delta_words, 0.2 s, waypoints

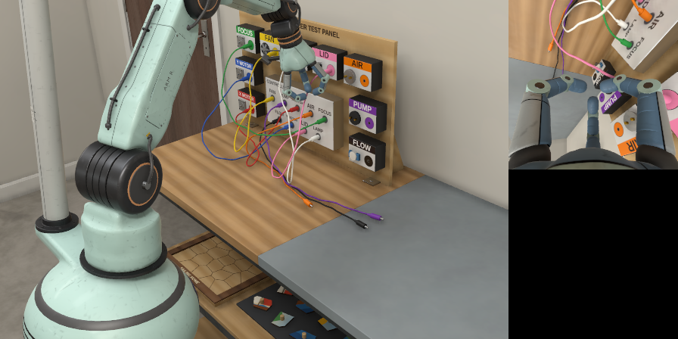R 107 563 1505, 28 96 8, 82 -29 50, 22, tips 0 -19 133, 17 10 133, -16 9 132. Base. Camera 828, -3 45 89, 100 7 0

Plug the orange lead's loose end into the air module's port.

R left 6 down 44 near 32 cw 18 tipleft 5 close 1t500500500i500500500m500500500 B500500500
